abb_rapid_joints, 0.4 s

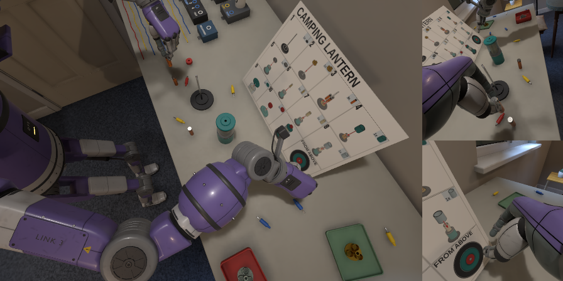R joints 78 43 -57 70 23 -64 111, 689 -372 91, 50 18 -85, 34 -94 1, 10, tips 15 29 124, 15 65 125, 6 44 74, -10 40 66. L joints 119 54 -107 106 114 -45 -17, 460 113 163, -18 -10 -98, -49 87 0, 2, tips 15 -35 124, 16 -59 125, 7 -45 62, -11 -43 56. Torso joints 468. Base. Camera 457 -386 681, 5 32 -94, 93 -37 -8
T_ROB_R: MoveAbsJ [77.8,43.1,-56.9,70.0,22.6,-64.5,111.1], vmax, fine, tool0;
T_ROB_R: g_MoveTo 10.3;
T_ROB_R: Set_thumb [14.7,29.0,124.2];
T_ROB_R: Set_index [15.4,64.9,124.9];
T_ROB_R: Set_middle [6.4,43.8,74.2];
T_ROB_R: Set_ring [-9.9,40.3,65.8];
T_ROB_L: MoveAbsJ [119.4,54.3,-106.6,105.9,113.8,-45.4,-16.9], vmax, fine, tool0;
T_ROB_L: g_MoveTo 1.9;
T_ROB_L: Set_thumb [15.1,-35.0,124.3];
T_ROB_L: Set_index [15.7,-58.6,125.4];
T_ROB_L: Set_middle [6.6,-45.2,62.3];
T_ROB_L: Set_ring [-10.7,-43.0,55.6];
Set_torso [467.8];
Set_base [0.0,0.0,0.0];

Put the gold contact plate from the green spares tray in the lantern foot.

T_ROB_R: MoveAbsJ [77.7,43.2,-56.8,69.8,22.8,-64.1,110.9], vmax, fine, tool0;
T_ROB_R: g_MoveTo 9.8;
T_ROB_R: Set_thumb [14.9,29.4,123.7];
T_ROB_R: Set_index [15.3,64.5,124.8];
T_ROB_R: Set_middle [6.3,43.2,73.4];
T_ROB_R: Set_ring [-9.9,40.2,65.2];
T_ROB_L: MoveAbsJ [119.6,54.1,-106.7,106.0,113.6,-45.3,-16.5], vmax, fine, tool0;
T_ROB_L: g_MoveTo 0.0;
T_ROB_L: Set_thumb [16.3,-48.7,120.3];
T_ROB_L: Set_index [17.3,-45.8,121.5];
T_ROB_L: Set_ring [-10.7,-43.0,55.5];
Set_base [0.0,-36.6,0.0];
